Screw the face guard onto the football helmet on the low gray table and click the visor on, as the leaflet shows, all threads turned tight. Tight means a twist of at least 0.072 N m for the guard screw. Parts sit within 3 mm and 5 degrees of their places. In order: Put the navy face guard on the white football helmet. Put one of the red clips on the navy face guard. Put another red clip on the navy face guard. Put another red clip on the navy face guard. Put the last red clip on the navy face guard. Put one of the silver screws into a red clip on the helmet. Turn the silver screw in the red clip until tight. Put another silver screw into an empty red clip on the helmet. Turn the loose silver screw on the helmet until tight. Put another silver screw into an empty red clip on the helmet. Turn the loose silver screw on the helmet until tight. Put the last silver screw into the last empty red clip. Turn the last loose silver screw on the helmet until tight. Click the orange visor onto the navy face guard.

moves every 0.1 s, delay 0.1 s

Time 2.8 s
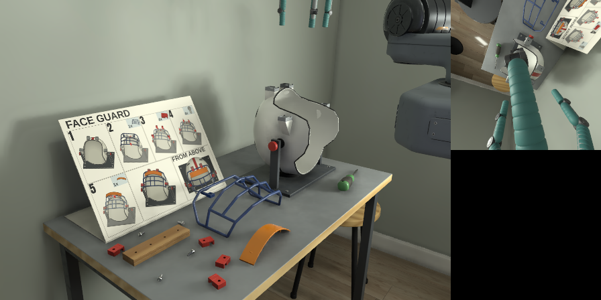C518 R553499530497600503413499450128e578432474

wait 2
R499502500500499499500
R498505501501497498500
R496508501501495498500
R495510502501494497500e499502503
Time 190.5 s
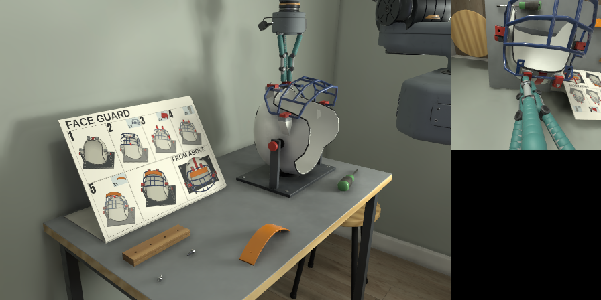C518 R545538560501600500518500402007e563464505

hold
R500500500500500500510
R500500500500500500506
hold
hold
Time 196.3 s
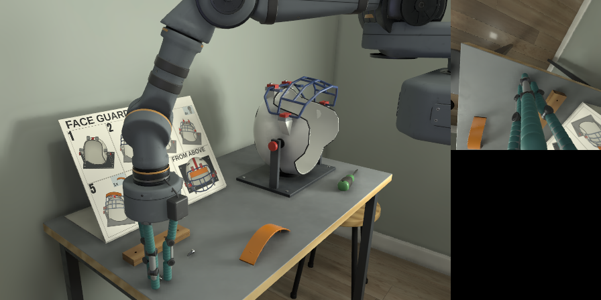C518 R464613404500600500408500461021e495490409

hold
hold
R500501500500500500488
hold
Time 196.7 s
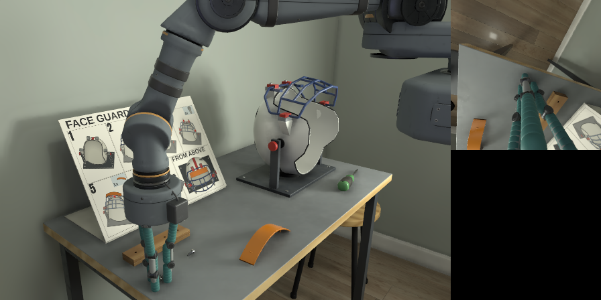C518 R464613404500600500408500461020e495490409

hold
hold
hold
hold
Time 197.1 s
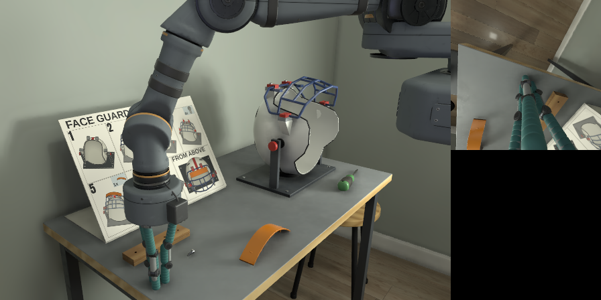C518 R464613404500600500408500461011e495490409

R500500500500500500497
R500497500500500500497
R500493500500500500497
R500486500500500500497
R500481500500500500497
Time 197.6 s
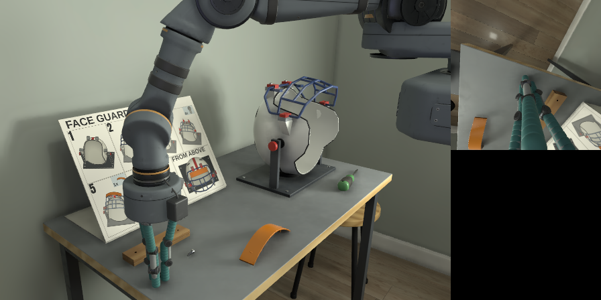C518 R464610404500600500408500461011e495487409

R500485500500500500497
R500493500500500500497
R500498500500500500497
R500500500500500500497
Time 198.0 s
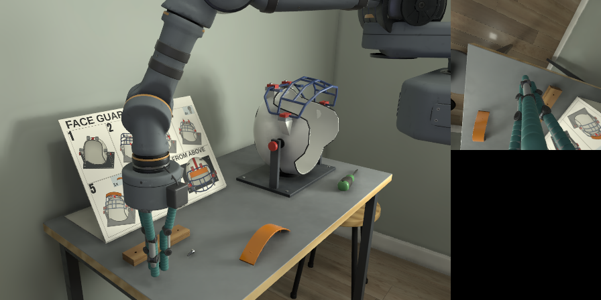C518 R464606404500600500408500461011e496483409

R500500500500500500497
R500500501500500500497
R500500500500500500497
R500500500500500500497
R501497501501501500497
R501493502502503500497
R504482508504508502504
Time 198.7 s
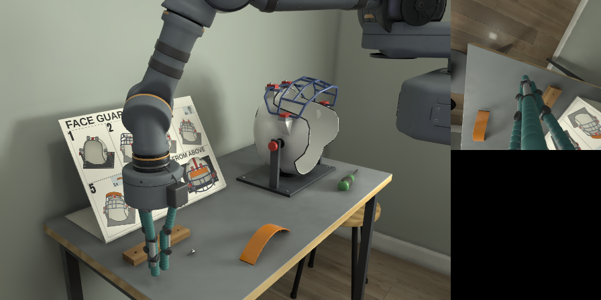C518 R464605405500600501407500463011e496481409

R510467518508516505500
R515461525509521507500
R518466527508521507500
R518471528507520507500
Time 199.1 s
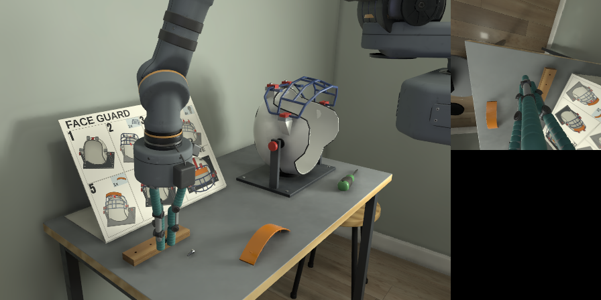C518 R469591413492599511401494485011e501464409

R520473532507522508500
R526473540507527510500e535479521
R530472546507531512500
R534473550507534513500
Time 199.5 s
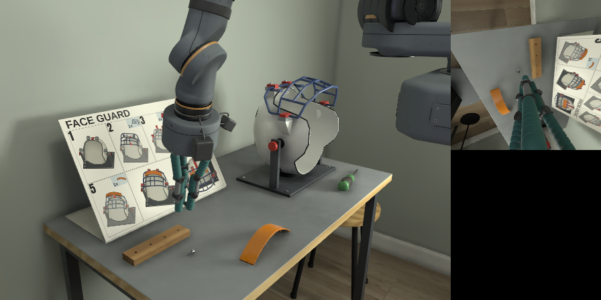C518 R479579428485595526404479520011e516455417

R534474552507536515500
R535476553506536516500
R536477554505535517500
R536478555503535518500
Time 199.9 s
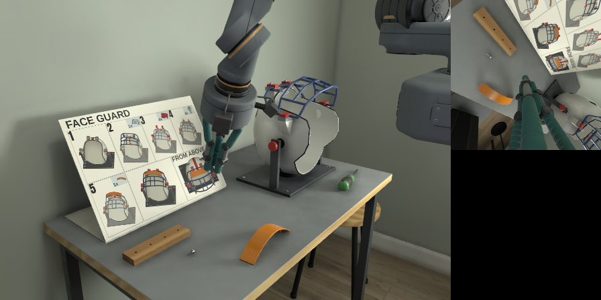C518 R496566454481587545440453564011e533449428

R536479554502534520500
R536480554502532520500
R536480554502531520500
R536481555503530520500
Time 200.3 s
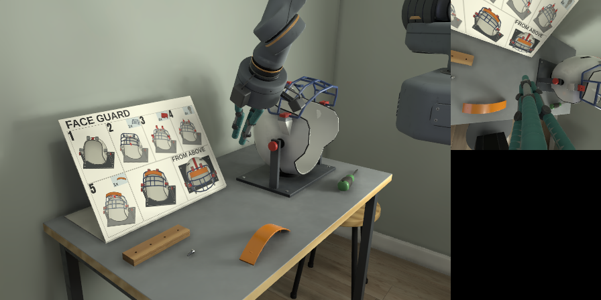C518 R509558475480581556486441580011e551445440

R537482556505528519500
R537483555507526519500
R536485553508524518500
R532490546506519515500
